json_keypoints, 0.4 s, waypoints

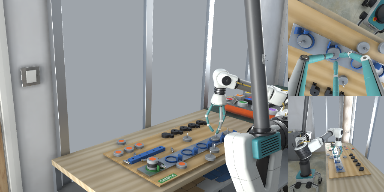R 521 -329 82, -1 4 -100, -1 100 4, 22, tips 0 -17 199, 15 9 200, -15 8 199. Base. Camera -555 967 742, 77 -58 -28, -60 -80 1
{"arm": {"points": [521.8, -334.0, 201.4, 521.4, -349.7, 80.6, 520.9, -308.2, 82.4], "thumb": [0.0, -17.0, 199.3], "index": [14.9, 8.8, 199.6], "middle": [-15.1, 8.3, 199.2]}, "base": [0.0, 0.0, 0.000]}

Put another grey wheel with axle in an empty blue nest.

{"arm": {"points": [460.2, -250.9, 202.2, 454.5, -261.9, 81.0, 442.2, -221.2, 85.4], "thumb": [0.0, -17.4, 199.4], "index": [15.3, 9.2, 199.6], "middle": [-15.3, 8.3, 199.6]}, "base": [0.0, -0.1, 0.000]}
